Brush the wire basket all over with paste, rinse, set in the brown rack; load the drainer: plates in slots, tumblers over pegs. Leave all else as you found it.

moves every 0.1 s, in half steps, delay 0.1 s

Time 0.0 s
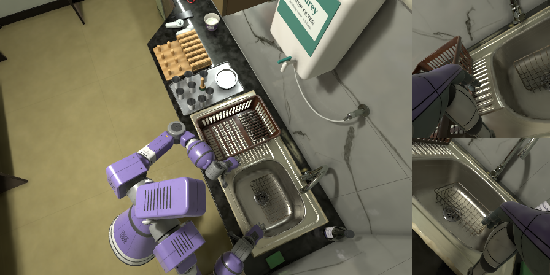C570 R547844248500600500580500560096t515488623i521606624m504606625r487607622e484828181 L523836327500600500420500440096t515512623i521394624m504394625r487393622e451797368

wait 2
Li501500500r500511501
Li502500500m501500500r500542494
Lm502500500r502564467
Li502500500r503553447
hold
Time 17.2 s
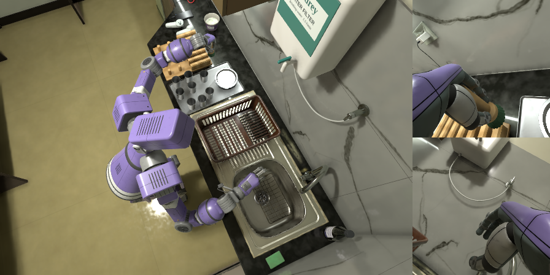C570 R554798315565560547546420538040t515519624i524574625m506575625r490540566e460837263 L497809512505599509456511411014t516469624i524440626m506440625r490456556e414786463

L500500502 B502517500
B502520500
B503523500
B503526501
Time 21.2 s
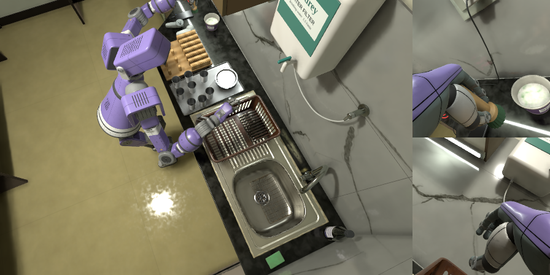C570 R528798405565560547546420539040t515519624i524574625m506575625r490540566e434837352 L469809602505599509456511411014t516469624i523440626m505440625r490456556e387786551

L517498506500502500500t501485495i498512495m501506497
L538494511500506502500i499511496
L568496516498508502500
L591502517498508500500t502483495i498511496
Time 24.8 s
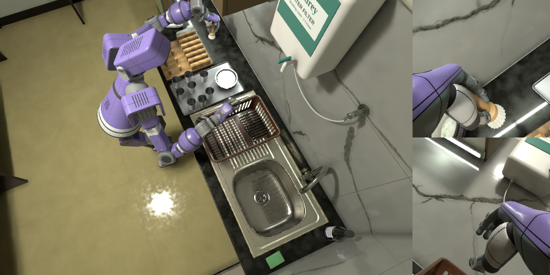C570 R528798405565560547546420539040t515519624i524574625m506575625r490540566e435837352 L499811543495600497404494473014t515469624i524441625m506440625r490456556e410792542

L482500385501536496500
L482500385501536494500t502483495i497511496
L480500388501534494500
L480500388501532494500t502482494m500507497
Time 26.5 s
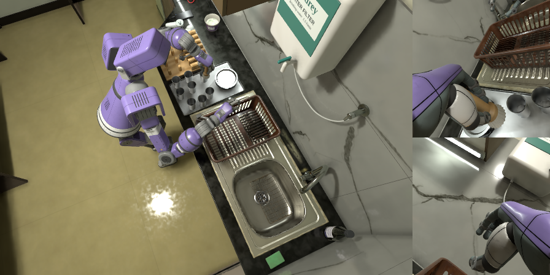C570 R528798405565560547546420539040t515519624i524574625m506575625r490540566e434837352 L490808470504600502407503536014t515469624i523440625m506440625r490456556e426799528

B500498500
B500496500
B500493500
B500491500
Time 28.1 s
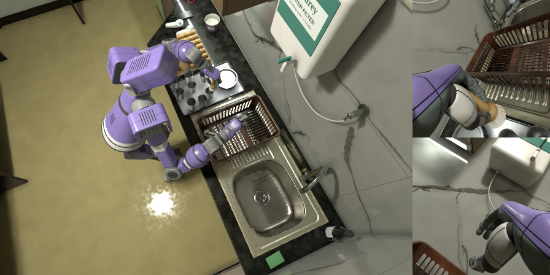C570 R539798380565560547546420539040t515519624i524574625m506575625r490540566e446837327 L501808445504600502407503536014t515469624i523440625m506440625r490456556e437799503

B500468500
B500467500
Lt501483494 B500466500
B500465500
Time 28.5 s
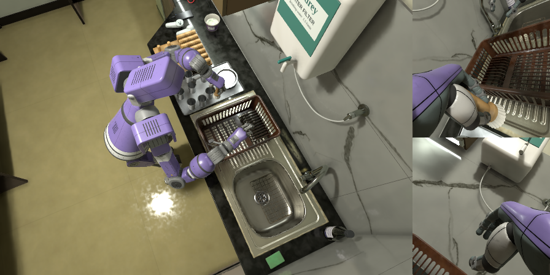C570 R545798367565560547546420539040t515519624i524574625m506575625r490540566e451837313 L507808431504600502407503536014t515469624i523440625m506440625r490456556e443799490

B501463501
B501462501
Lt501481494m500508496 B500461500
B500460500
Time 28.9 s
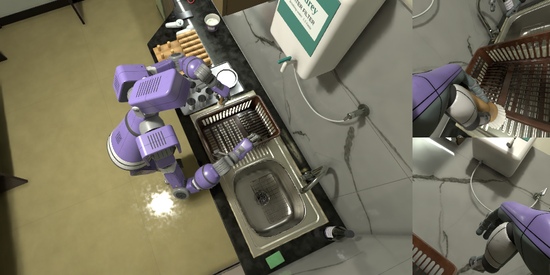C570 R551798352565560547546420539040t515519624i524574625m506575625r490540566e458837299 L513808417504600502407503536014t515469624i523440625m506440625r490456556e450799475

B500460500
B500460500
B500460500
B501460500
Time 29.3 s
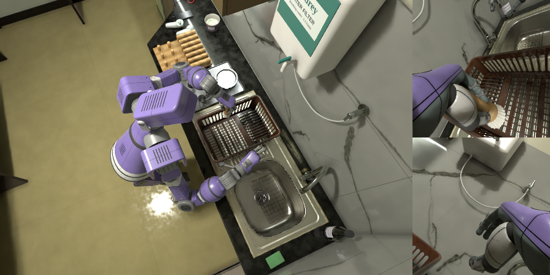C570 R558798336565560547546420539040t515519624i524574625m506575625r490540566e465837283 L520808401504600502407503536014t515469624i523440625m506440625r490456556e457799459

B501460500
B500460500
B500459500
B500459500
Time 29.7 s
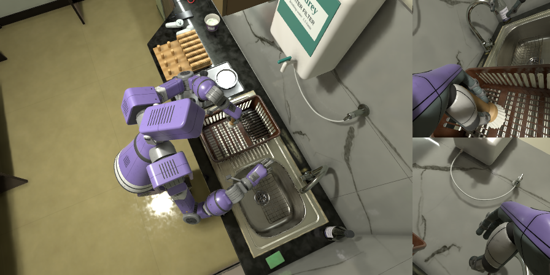C570 R565798321565560547546420539040t515519624i524574625m506575625r490540566e472837267 L527808385504600502407503536014t515469624i523440625m506440625r490456556e464799443

B500459500
B500460500
Lt502482494 B500461500
B501462500
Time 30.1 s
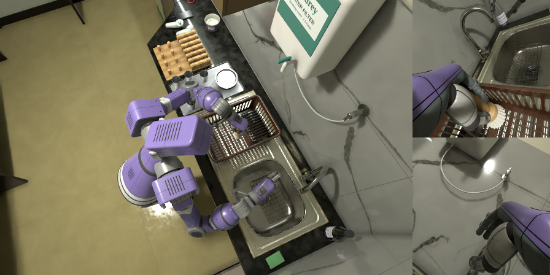C570 R573798304565560547546420539040t515519624i524574625m506575625r490540566e479837251 L534808369504600502407503536014t515469624i523440625m506440625r490456556e471799427

B501462500
B500463500
B500464500
B500465501
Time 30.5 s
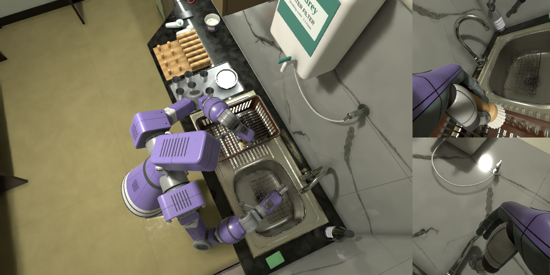C570 R579798290565560547546420539040t515519624i524574625m506575625r490540566e486837236 L541808354504600502407503536014t515469624i523440625m506440625r490456556e478799413

B500467501
B500468500
B500470500
B500471500
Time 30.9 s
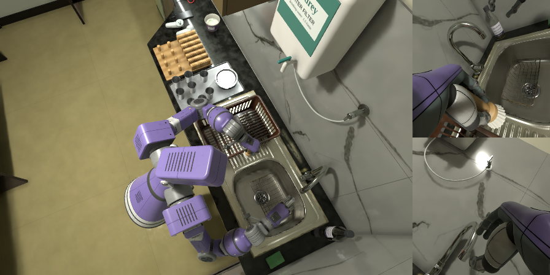C570 R585798277565560547546420539040t515519624i524574625m506575625r490540566e492837224 L547808342504600502407503536014t515469624i523440625m506440625r490456556e483799400

B501473500
B501474500
B500476500
B500478500
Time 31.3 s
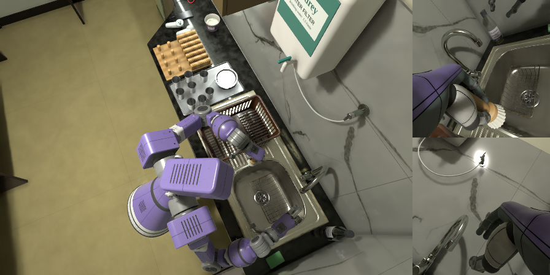C570 R590798267565560547546420539040t515519624i524574625m506575625r490540566e496837213 L552808331504600502407503536014t515469624i523440625m506440625r490456556e488799390

B500480500
B500481500
B500484500
B500486500
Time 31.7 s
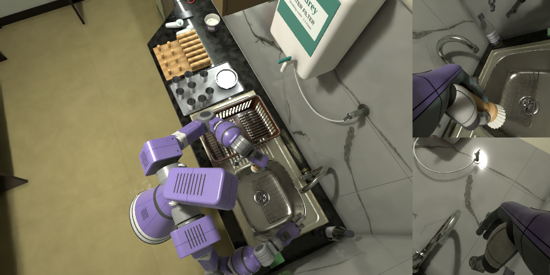C570 R593798259565560547546420539040t515519624i524574625m506575625r490540566e500837206 L555808324504600502407503536014t515469624i523440625m506440625r490456556e491799383

B500488500
B500489500
B500491500
B500494500
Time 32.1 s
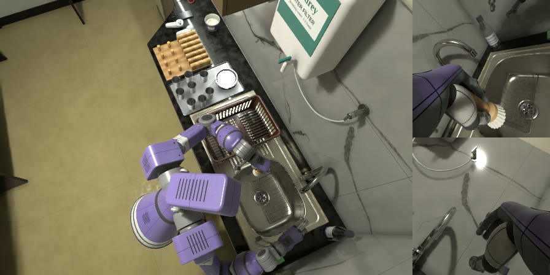C570 R595798255565560547546420539040t515519624i524574625m506575625r490540566e502837201 L556808319504600502407503536014t515469624i523440625m506440625r490456556e493799378

B500497500
hold
hold
hold
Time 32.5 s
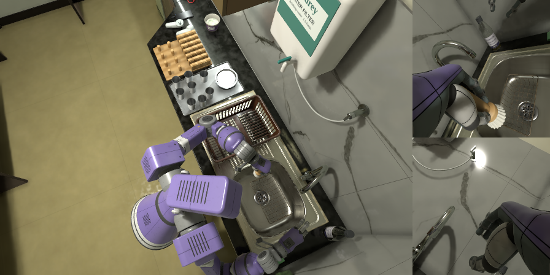C570 R595798255565560547546420539040t515519624i524574625m506575625r490540566e502837201 L557808319504600502407503536014t515469624i523440625m506440625r490456556e493799378

hold
R493516505494498501500 L502500498500506502500
R486536514486494502500 L504502498498516502500
R475562523476490503500 L505504495497526504500
R467580530468488504500 L508506497499530504500
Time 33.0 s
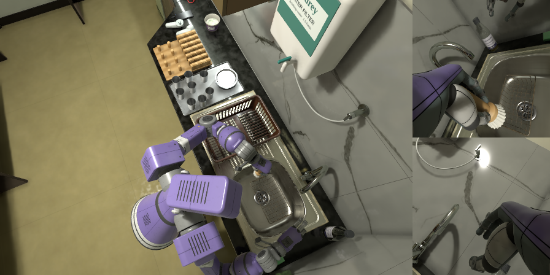C570 R593803256563564545545423546040t515519624i524574625m506575625r490540566e499836198 L557808318503600501410502543014t515469624i523440625m506440625r490456556e493799377

R466588534465486506500 L505506495499526504500
R470588534465486508500e489496489 L504504498498516502500
R474588535465484508500e499498494 L502502498498508500500
R478584535467484510500e510496497
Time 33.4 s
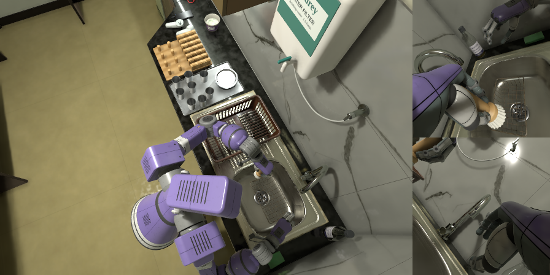C570 R586823263556577532543440568040t515519624i524574625m506575625r490540566e495836196 L558809318500600500418500557014t515469624i523440625m506440625r490456556e494799377

R482580534465482510500e522494499 L500500500
R486576534467482512500
R492572533469482512500
R498568531469480514500
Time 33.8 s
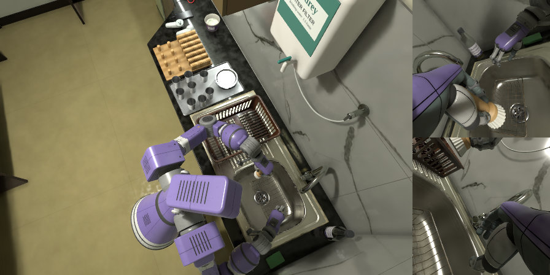C570 R582841270546587519537463585040t515519624i524574625m506575625r490540566e501835197 L558809318501600499418501558014t515469624i523440625m506440625r490456556e493799377

R503564526470478516500
R507558523472478516500
R510552519474476515500
R514548514476474517500
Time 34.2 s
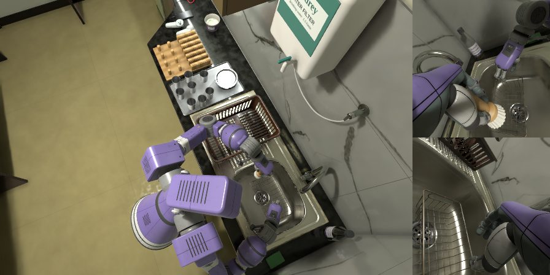C570 R582855275534594505524487596040t515519624i524574625m506575625r490540566e514832200 L558809318500600500418501558014t515469624i523440625m506440625r490456556e493799377

R517544508478474517500
R520540502478472517500
R522534495480470517500
R523530491484470516500
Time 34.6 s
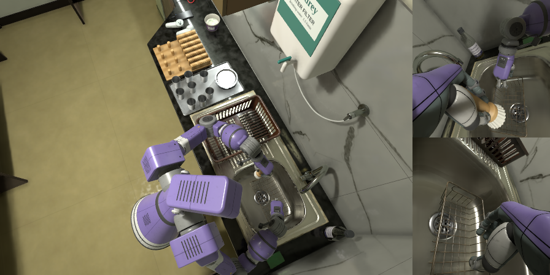C570 R586864276522597494504505600040t515519624i524574625m506575625r490540566e526827206 L558809318501600500418501558014t515469624i523440625m506440625r490456556e493799377

R522526485484470514500
R520524479484468514500
R519522473486468514500
R517522472488468514500
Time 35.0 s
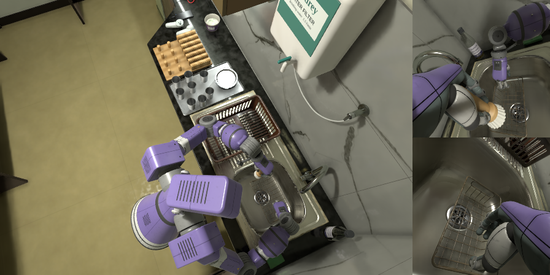C570 R590870272513598486480517597040t515519624i524574625m506575625r490540566e535822212 L558809318501600500418501558014t515469624i523440625m506440625r490456556e493799377

R513516478491474511500
R508510485493484507500
R505506491496492502500
R502502498
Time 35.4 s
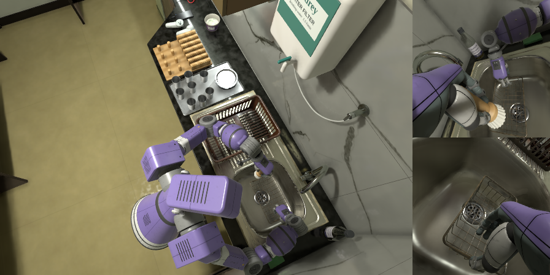C570 R592873267509598482463520591040t515519624i524574625m506575625r490540566e540820216 L558809318500600500418501558014t515469624i523440625m506440625r490456556e493799377

hold
hold
R502510498498500500500t500502500i500497500m500498500
R504522498t500504500i500495500m500496500
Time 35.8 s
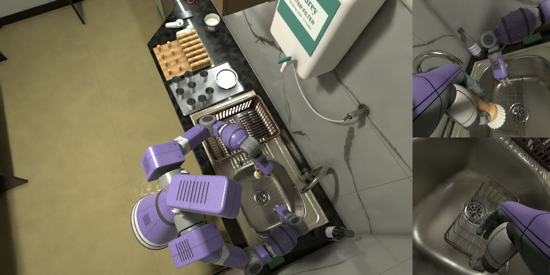C570 R592874267509598481462521590040t515519624i524574625m506575625r490540566e540820216 L558809318500600499418501558014t515469624i523440625m506440625r490456556e493799377

R507538495498500500500i500495500
R509548493t500504500i500495500m500496500
R507550491t500503500i500497500m500496500
R503546492t500503500
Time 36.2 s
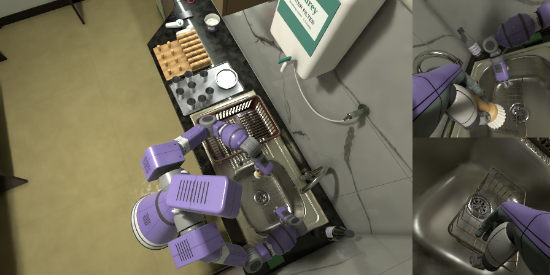C570 R594883266508598480462521590030t515524624i524568625m506570625r490540566e540821219 L558809318500600499418501558014t515469624i523440625m506440625r490456556e493799377

R501532494i500498500m500499500r500500499
R501518496t501510498i499494499m500496499r500500497
Rt500499500i500499500m501500500r500500499
R500502500t500506499i500498499m500496499r500500499 Lt503482494i499511496
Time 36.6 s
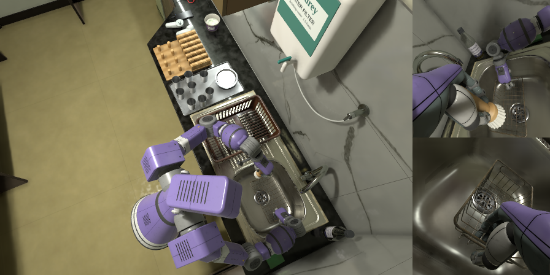C570 R594888265509598480462521590020t516530623i523563625m506566624r490540564e539821221 L558809318500600499418501558014t515469624i523440625m506440625r490456556e493799377

Rt499496501i501504500m500501501r500500502
hold
Rt500499501i500499501m500499501 L500498500
Rt500503500m500496500 L497494504
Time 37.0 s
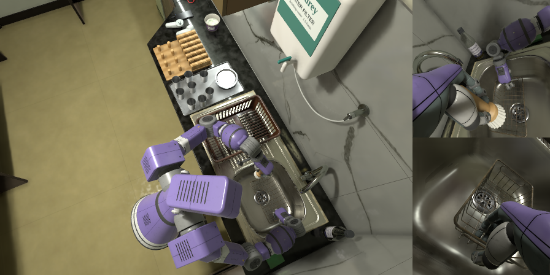C570 R594888265509598480462521590024t515527624i524567625m506567625r490540566e539822221 L558809318500600499418501558013t515469624i525441625m506440625r490456556e493799377

Rt500504500i500496500m500495500 L491486511
Rt500504500i500494500m500495500 L482476520
Rt500503500m500495500 L477466527500500502500
Rt500503500i500495500m500495500 L473460529
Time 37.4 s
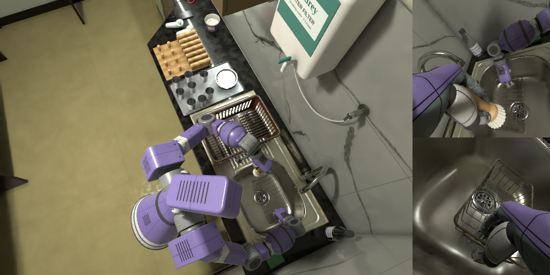C570 R594888265509598480462521590014t515532624i524560626m506560625r490540566e539822221 L555805321500600500418500558013t515469624i525441625m506440625r490456556e492797380

Rt500503500i500494500m500495500 L471460530
Rt500503500i500494500m500495500 L473462529
R500498500t500504500i500494500m500495500 L475466527
R500486504i500495500m500495500 L482474520
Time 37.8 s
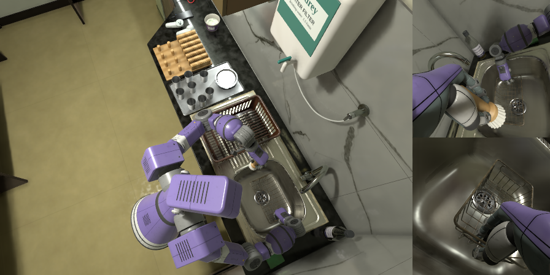C570 R594888265509598480462521590004t515535624i524554626m506554626r490540566e539822221 L549796328500600500418500558013t515469624i525441625m506440625r490456556e488793384

R499470506502500502500t500504500i500499499 L490484513
R495452511508500503500t499500500i500498499m500499499
R492436515513500506500t501513496i498493497m500494497r500500498
R492430519519500510500t503525489i497487495m499489493r500500497 L500500500
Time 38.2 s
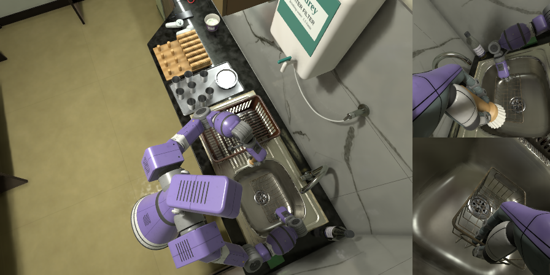C570 R593878267507599486462516591000t515537624i524551625m506551625r490540566e540820218 L548794329500600500418500558013t515469624i525441625m506440625r490456556e488792385

R491434523526500511500t504531484i495484492m499486491
R489436524530502514500t503526486r500500497
R489438524530504514500t503525487i494486493m499489494r500500497
R487432524522512513500m500492496
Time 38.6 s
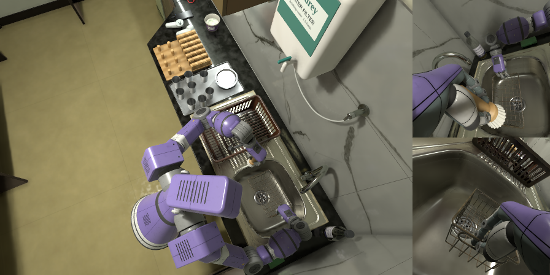C570 R591865273498600506463494593000t516546621i526548624m505545621r490540562e540820216 L548794330500600500418500558013t515469624i525441625m506440625r490456556e488792385

R483424524510518513500i494487494r500500497
R479416523501524510500m499492495
R477416523497526508500i494485493r500501497
R475414523497524506500i498481491r500501497
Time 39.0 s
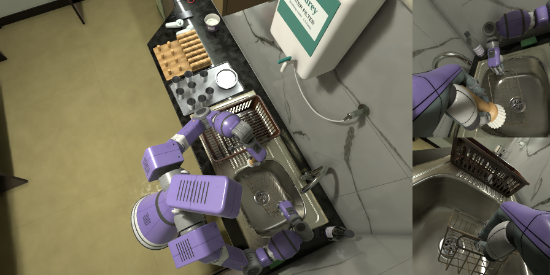C570 R586847278492599510479488597000t516546621i518553626m506544621r490540559e539820213 L548794329500600500418500558013t515469624i525441625m506440625r490456556e488792385

R473414524499522504500i500480491
R471416524500520500500r500501498
R469416524503518496500t503522488i494483492m499491495
R473416525505518491500r500502499
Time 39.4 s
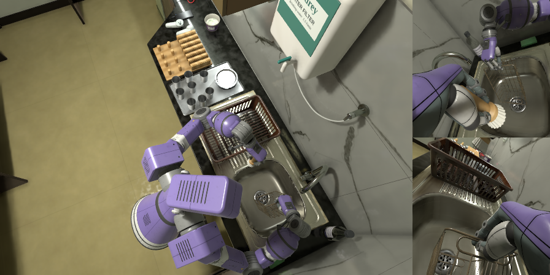C570 R580829284494599511494488599000t516547621i524550625m506544621r490542556e539818211 L548794329500600500418500558013t515469624i525441625m506440625r490456556e488792385

R479416527507520491500e509494509
R485416528511524493500
R493420529511526495500
R499438522509522495500i493484492
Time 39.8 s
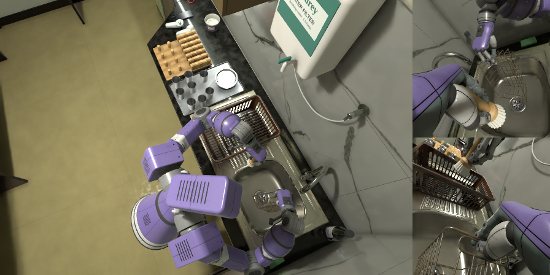C570 R577811290502598518510482598000t516547621i525548625m505543621r490543556e542816213 L548794329500600500418500558013t515469624i525441625m506440625r490456556e488792385

R500458516506516497500i493483492
R501478508504510500500i493483491
Rt503523488
Ri493482491
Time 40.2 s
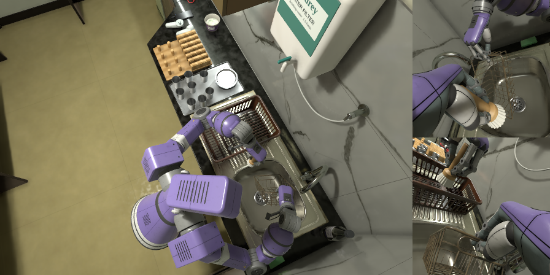C570 R577806292505598520518479596000t516546621i524549625m505543621r490543556e543815215 L548794329500600500418500558013t515469624i525441625m506440625r490456556e488792385

Ri494482491
hold
R498498498504500500500
R496494497508502497500
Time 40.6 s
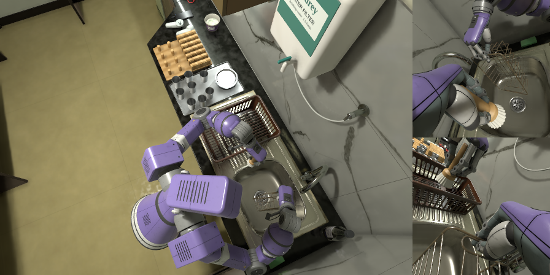C570 R577806292505598521518478596000t516547621i524549625m505543621r490543556e543815215 L548794330500600500418500558013t515469624i525441625m506440625r490456556e488792385

R491490495514504496500
R489488495518504496500
R487486496520504496500
R487486496520506496500
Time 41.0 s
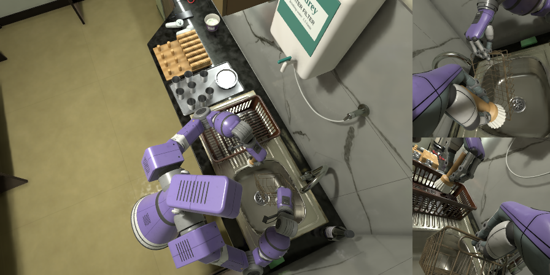C570 R575803292509594533520466592000t516547621i524549625m505543621r490543556e539819212 L548794329500600500418500558013t515469624i525441625m506440625r490456556e488792385

R488486497522506495500
R490486497522504495500
R492484497522504495500
R494484497522504495500
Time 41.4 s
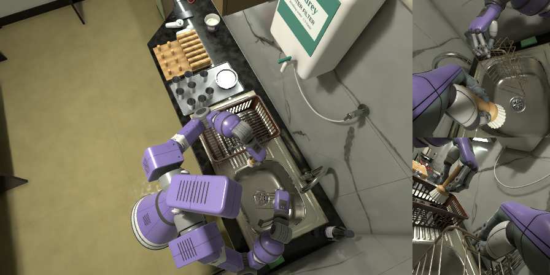C570 R573800291514587546522451585000t516547621i524549625m505543621r490543556e533824210 L548794329500600500418500558013t515469624i525441625m506440625r490456556e488792385

R497484492522504495500
R501484488519504494500
R502484486519504494500e470524504
R504484483522504495500e471524508
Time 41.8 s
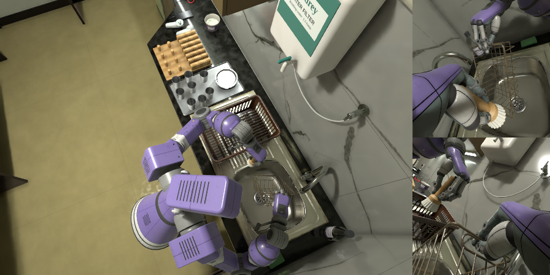C570 R573796290519579559522438575000t516547621i524549625m505543621r490543556e526829210 L548794329500600500418500558013t515469624i525441625m506440625r490456556e488792385

R506484481522504495500
R506486481520504496500t504524487
R504490485514504496500
R503492490510502499500
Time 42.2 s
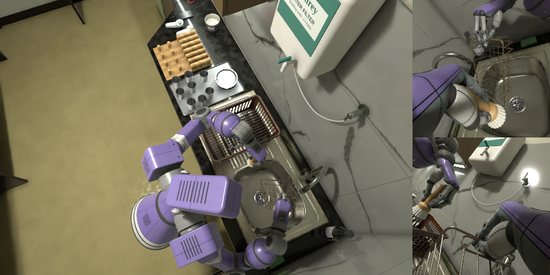C570 R575793286524569568522428565000t516547621i524549625m505543621r490543556e521833210 L548794329500600500418500558013t515469624i525441625m506440625r490456556e488792385

hold
R502498498502500500500
R500500500
Ri494481490
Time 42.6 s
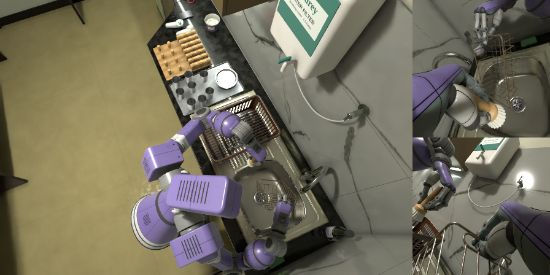C570 R575792286524567570522426564000t516547621i524549625m505543621r490543556e520834211 L548794330500600500418500558013t515469624i525441625m506440625r490456556e488792385

hold
Rt505524487
B498501499
B491502495
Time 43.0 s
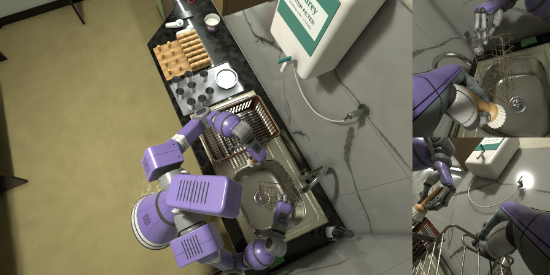C570 R575793286524567570522426564000t516547621i524549625m505543621r490543556e519834211 L548794329500600500418500558013t515469624i525441625m506440625r490456556e488792385

B480504490
Rt506524487i494481490 B469506484
Lt503483495i497511496 B460508479
B451510475
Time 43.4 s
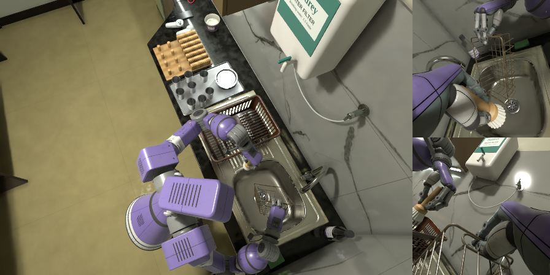C570 R564793278527567569525426563000t516547621i524549625m505543621r490543556e505834205 L539795323499600500421500561014t516469624i525441625m506441625r490456556e481792381

B445512471
Ri494480490 B441513469
Rt507524486 L498498500 B436514467
B433515465
